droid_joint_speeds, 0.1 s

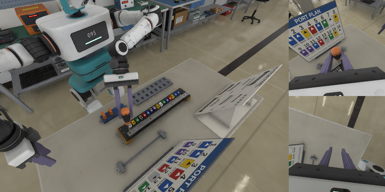R joints 126 76 -121 96 -81 94 112, 419 -463 183, 0 0 -100, -100 7 0, 40. L joints 104 4 -97 88 -109 53 -127, 537 -174 232, 50 -47 -73, -68 -73 0, 33. Torso joints 349. Base. Camera 778 -339 679, -42 49 -76, 77 63 -1

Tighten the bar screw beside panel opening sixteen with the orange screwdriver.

[0.01, 0.01, 0.00, 0.01, 0.00, 0.01, 0.01, 0.69, 0.06, -0.06, 0.01, 0.01, -0.06, 0.14, 0.29, 1.00, 0.000, 0.000, 0.000, 0.00]
